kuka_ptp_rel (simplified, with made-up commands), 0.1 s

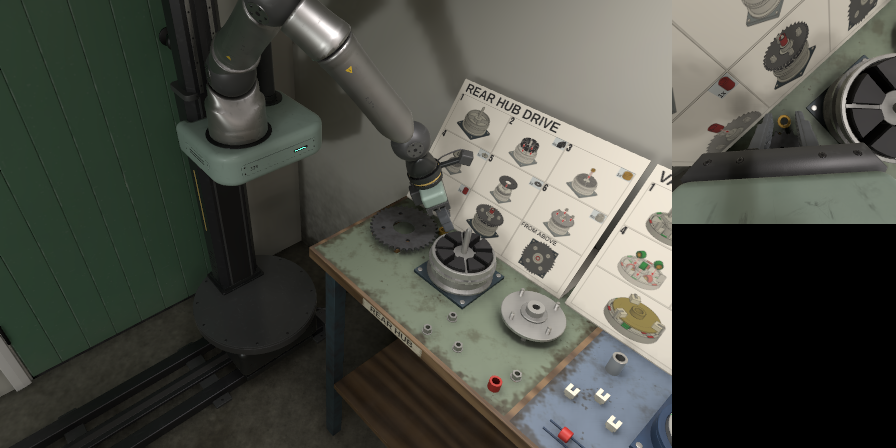R joints 15 46 39 113 -51 12 7, 553 212 841, 27 35 -90, 79 -61 0, 31. Torso joints 511. Base. Camera 1063 -514 1559, -59 48 -65, 62 78 1

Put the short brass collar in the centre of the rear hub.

PTP_REL {A1 -0.41, A2 0.18, A3 -0.48, A4 -0.10, A5 -0.14, A6 -0.31, A7 0.17}
